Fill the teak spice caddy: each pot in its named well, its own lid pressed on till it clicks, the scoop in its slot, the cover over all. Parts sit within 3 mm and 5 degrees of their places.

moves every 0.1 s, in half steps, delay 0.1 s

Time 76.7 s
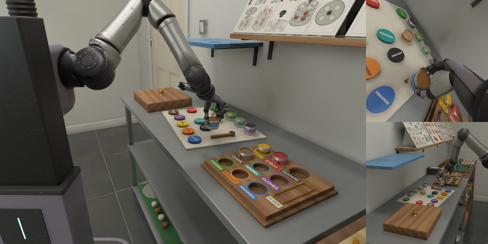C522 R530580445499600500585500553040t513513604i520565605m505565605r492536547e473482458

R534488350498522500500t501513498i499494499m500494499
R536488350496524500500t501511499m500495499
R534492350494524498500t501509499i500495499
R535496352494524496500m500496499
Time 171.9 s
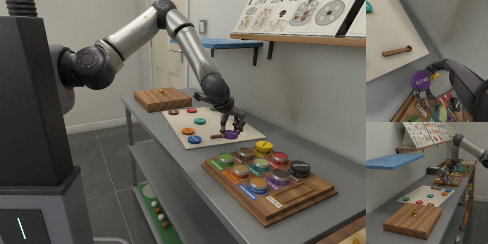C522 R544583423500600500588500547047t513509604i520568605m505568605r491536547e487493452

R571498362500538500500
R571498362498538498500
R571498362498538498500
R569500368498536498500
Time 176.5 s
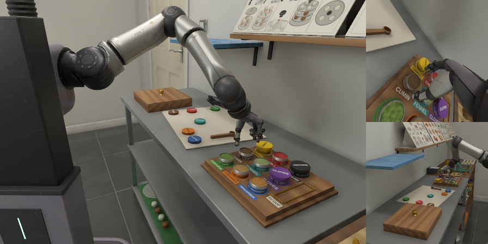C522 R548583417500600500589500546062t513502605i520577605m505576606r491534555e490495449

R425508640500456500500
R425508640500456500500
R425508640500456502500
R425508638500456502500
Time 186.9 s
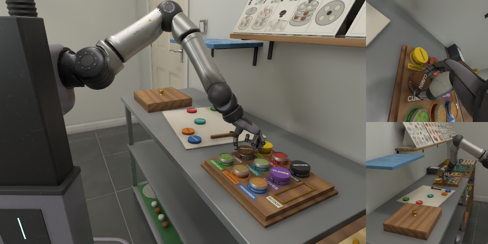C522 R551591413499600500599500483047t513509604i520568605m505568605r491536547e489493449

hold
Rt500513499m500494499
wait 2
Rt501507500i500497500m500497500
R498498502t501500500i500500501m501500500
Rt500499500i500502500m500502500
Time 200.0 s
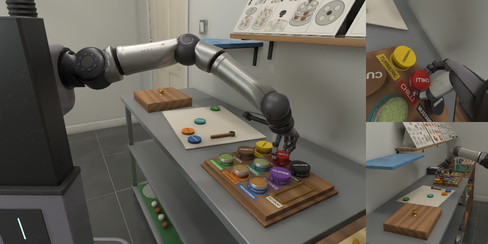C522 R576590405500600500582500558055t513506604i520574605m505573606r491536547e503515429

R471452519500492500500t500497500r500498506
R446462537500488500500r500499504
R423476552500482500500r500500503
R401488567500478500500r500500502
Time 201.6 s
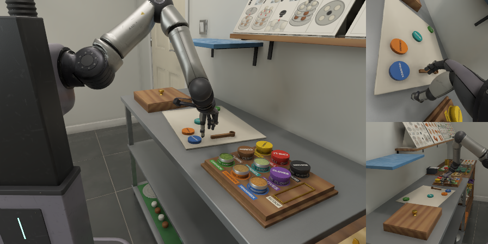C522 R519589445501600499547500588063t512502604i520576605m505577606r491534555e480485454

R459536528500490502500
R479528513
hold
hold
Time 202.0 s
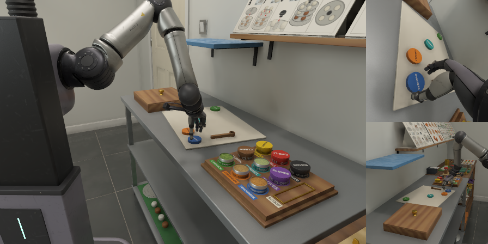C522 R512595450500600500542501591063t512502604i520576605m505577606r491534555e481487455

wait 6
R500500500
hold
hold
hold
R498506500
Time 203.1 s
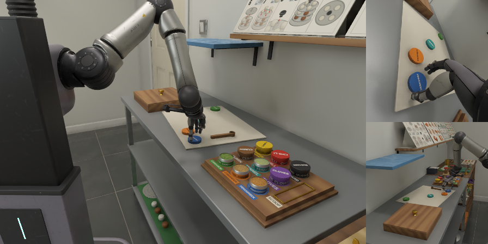C522 R512595450499600500542501591063t512502604i520577605m505577606r491534555e481487455

R498514500
R498518500
R498518500
hold
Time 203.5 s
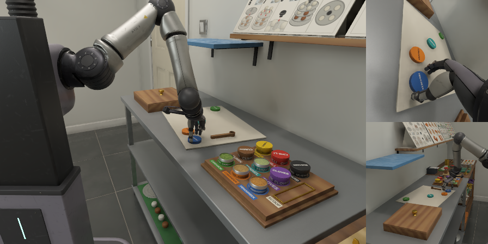C522 R512598450499600500542501591063t512502604i520577605m505577606r491534555e483489454

hold
R498500500502500498500
hold
hold
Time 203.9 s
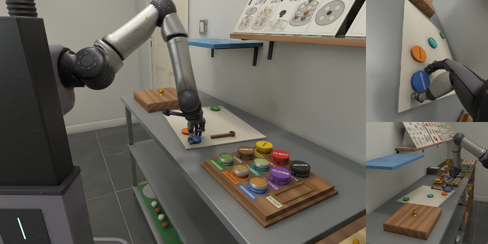C522 R512599450500600500542500591063t512502604i520577605m505577606r491534555e484490454

hold
Rt500504500i500496500m500496500
Rt500505500i500495500m500495500
Rt500505500i500495500
Rt500505500i500495500m500495500
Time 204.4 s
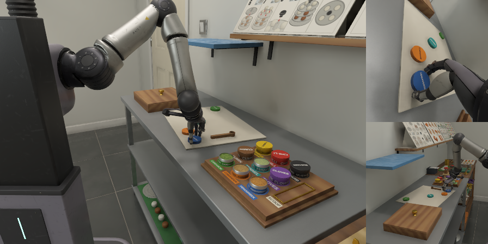C522 R512599450500600500542500591053t513506604i520572605m505572606r491534555e484490454

Rt500505500i500495500m500495500
Rt500501500i500499500m500499500
Rt500508500i500497500m500497499r500500499
Rt501517498i499493499m500493498r500500497
R500496500t501523497i499490499m500490498
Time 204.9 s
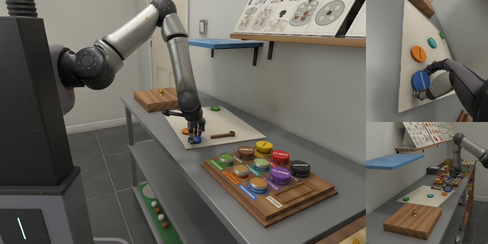C522 R512599450500600500542500591048t513509605i520569605m505570605r491534554e484490454

R502482496500502500500t501521497i499490499m500490498
R505466488500504500500t501522496i499488499m500488498r500500498
R514454465500514500500r500500498
R525452441500526500500t501520497i499489499r500500498
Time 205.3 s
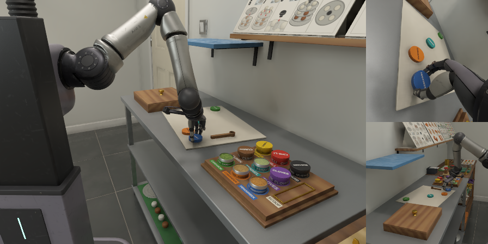C522 R513595448500600500544500590046t513510605i520568605m505569605r492534551e482487454

R540454414500538500500t501518497i499490499m500490498r500500498
R549456395500546500500t501516498i499491499m500491498r500500498
R554458383498550500500t501514498i499493499m500492498r500501498e520502469
R556460379498552500500t501513499m500493499r500501498
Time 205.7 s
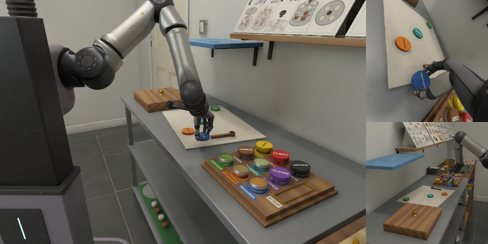C522 R520588433500600501563500578047t513509605i520568605m505569605r492534549e483486451

R558468377498552500500t501512499i499494500m500494499
R558474377500552500500r500501499
R558484377500552500500t501514499r500501499
R556490377500552500500t501516498i499493499m500493499
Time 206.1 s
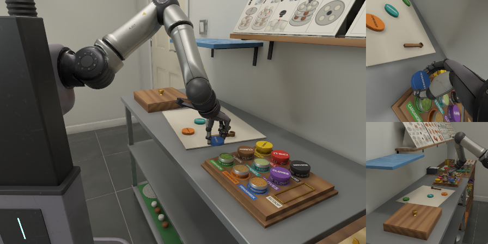C522 R530583414499600501582500557047t513509605i520568606m505569605r491536547e488489446

R556494377498554498500t501517498i499492499m500492499
R556498377498554498500
R558500377498554498500
R556502379500552500500
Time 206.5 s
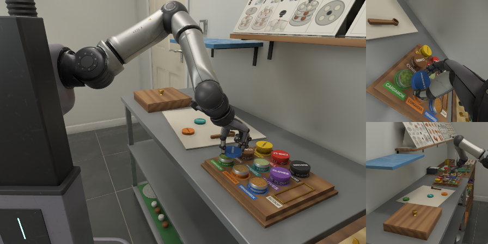C522 R539583394500600500595500531047t513509605i520568605m505569605r491536547e494496439

R552504385500548500500t501515498i499493499e536562462
R547508397498544500500e532564464
R536518422498534498500
R525526447498524498500
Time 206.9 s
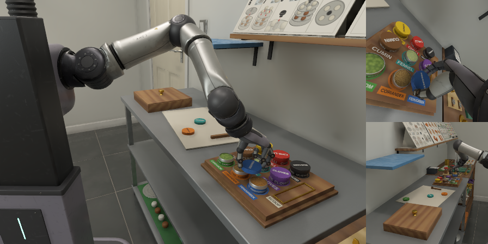C522 R547585377499600500600501507047t513509605i520568605m505569605r491536547e500505433

R512522469t500514499m500493499
hold
R500504496i500494500
R498500502500502500500
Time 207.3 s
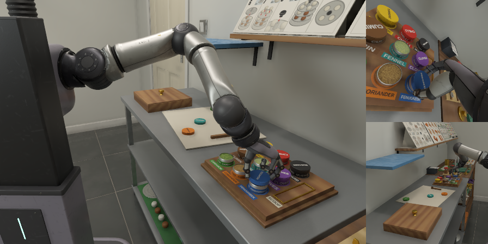C522 R549588373500600500600500501047t512509605i520568605m505569605r491536547e501509431

R498500502t501516498i500493499
Rm500492498
hold
Rt501515498
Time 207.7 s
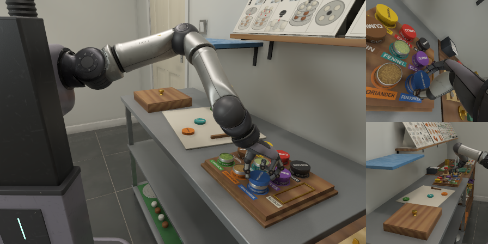C522 R549588373500600500600500500047t513509605i521568605m505569605r491536547e501509431

R498500502t501514498m500493499
R498504502i499494500
R498510502
R498514500t501513499
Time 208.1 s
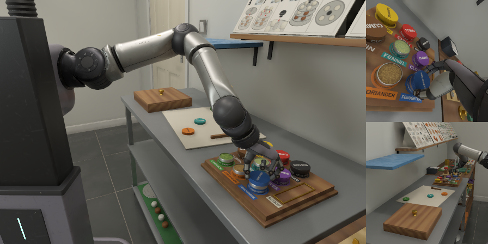C522 R549589373500600500600500500047t513509604i520568605m505569605r491536547e501509431

R498516500m500493499
R498514500
hold
hold
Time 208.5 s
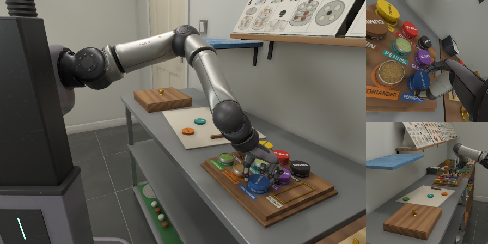C522 R549591373500600500600500500047t513509604i520568605m505569606r491536547e502510430

Rt500515498i499493499
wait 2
R498500502t500507500i500497500m500496500
R498498502t501500500i500500501m500499500
Rt500498500i500502500m500501500
R498496502t500497500i500503500m500503500
R498482502t500497500i500504500m500504500
R496466506500498500500t500494500i500507500m500507500r500499502
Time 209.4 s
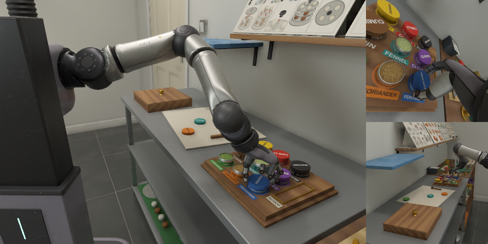C522 R549591373500600500600500500053t513506604i520571605m505571606r491536547e502510430

R491454518500492498500t500496500r500499504
R482454537500486498500r500499504
R469464566500476500500r500499505
R459478592500468500500r500499504
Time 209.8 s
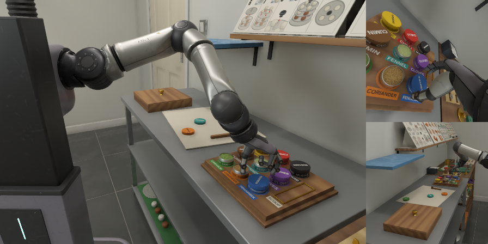C522 R547584378500600500600500507063t513502604i520577605m505577606r492535551e500505434

R448490615500460500500r500499504e464442550
R442496627500454500500
R441498633500450500500
R439498635500450500500
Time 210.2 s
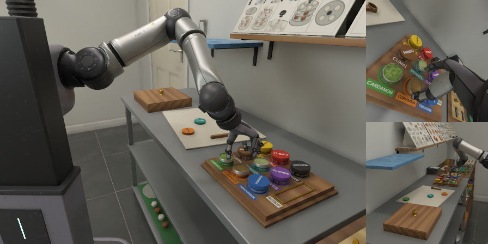C522 R539583396500600500596500529063t513502604i520577605m505577606r492534555e494496442

R439502635500450500500
R439504635500450502500
R439508633500450502500
R439512633500450502500e454468540
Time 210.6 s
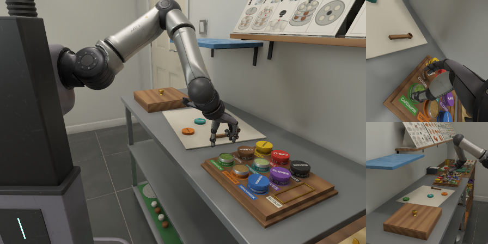C522 R529584417500600499584500554063t513502604i520577605m505577606r492534555e486490451

R439516633502452500500
R439516633502452500500
R439516631502452500500
R441516633500450500500
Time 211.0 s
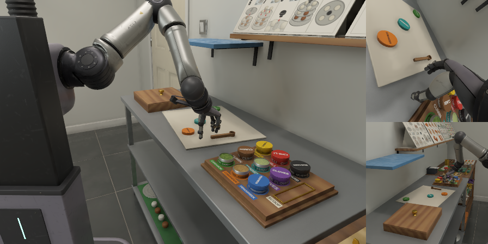C522 R520586438500600500567500574063t513502604i520577605m505577606r492534555e479486457

R441516633500450500500
R440518629500452500500
R444520617500456500500
R451524601500462500500
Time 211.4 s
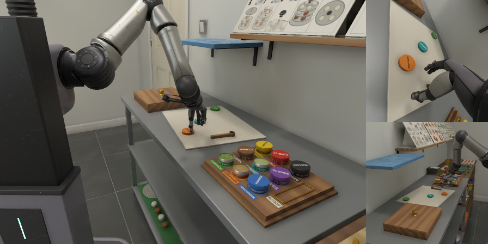C522 R511589459500600500546500589063t513502604i520577605m505577606r492534555e471485463

R466532574500472502500
R476536547
R487528525502492502500
R495516510
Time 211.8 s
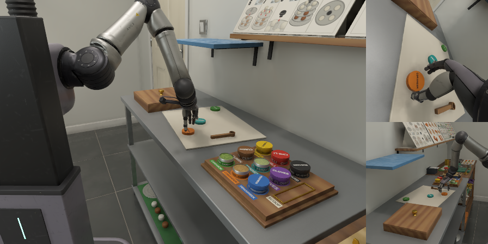C522 R507595469500600499534501594063t513502604i520577605m505577606r492534555e471487467

hold
hold
hold
R498506500
R498514500
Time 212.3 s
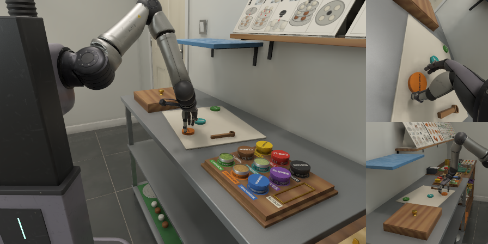C522 R506596469500600500534500594063t513502604i520577605m505577606r492534555e471488467

R498518500
R498518500
hold
R500504500500500498500
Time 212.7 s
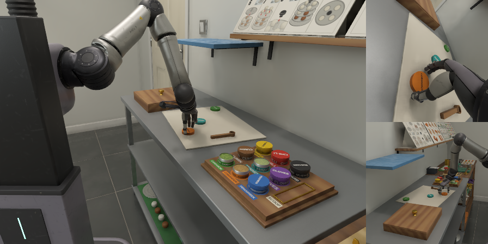C522 R506598469499600500534500594063t513502604i520577605m505577606r492534555e473490467

hold
hold
hold
Rt500505500i500496500m500496500
Ri500495500m500495500
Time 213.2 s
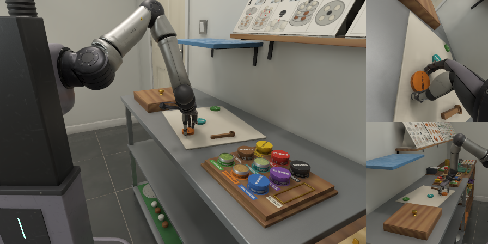C522 R507599469500600500534500594063t513502604i520577605m505577606r492534555e473490467

Rt500505500
Rt500505500i500495500m500495500
Rt500505500i500495500m500495500
Rt500503500i499499500m500498499
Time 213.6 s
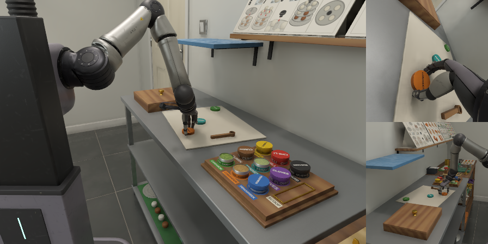C522 R507599469500600500534500594051t513508604i520571605m505571606r492534555e473490467

Rt500511500i499495500m500495499r500500499
Rt501519497i499492499m500492498r500500497
R498496498t501522497i499489499m500490498
R500484494t501522496i499488499m500489498
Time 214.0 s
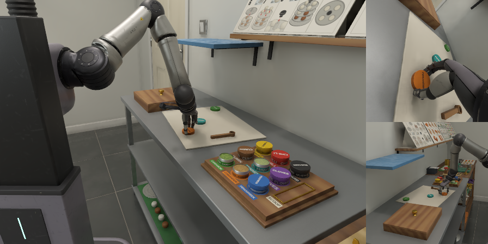C522 R507599469500600500534500594047t513510605i520570605m505569605r492534554e473490467

R501470488i499487499m500488498r500500498
R510460467500502500500m500489498r500500498
R521458445500506500500t502519497i499489499m500490498r500500498
R536462414500508500500t502518497i499490499m500491498r500500498
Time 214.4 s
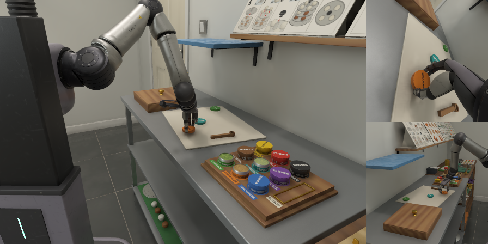C522 R508594466500600500534500594046t512510605i520569605m505569605r492534551e472487465

R545468392500510500500t501515498i499492499m500493499r500500498
R552472377500512500500t501514498r500501498
R553474369500512500500t501513498i499493499m500494499r500501498
R555474367500512500500
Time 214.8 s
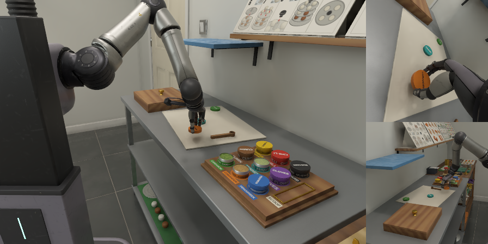C522 R515589450500600500539499592047t513510605i520569605m505569605r492534549e479488460

R553474367498512500500r500501499
R553474367498514500500t501515499i500492500m500493499r500501499e555530443
R553474367498514500500e555534437
R553478367500514500500r500501499
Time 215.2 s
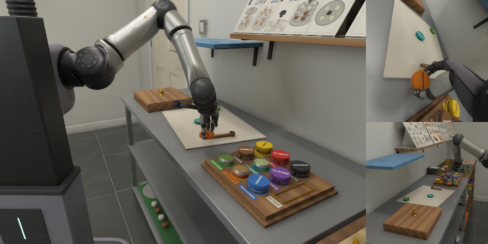C522 R524586429500600500546500589047t513510604i520569605m505569605r492535547e488493451

R555484365500512500500t501515498i499492499
R555490365500512500500t501516498
R555496367498512500500t501517498i499491499
R550504377498512500500
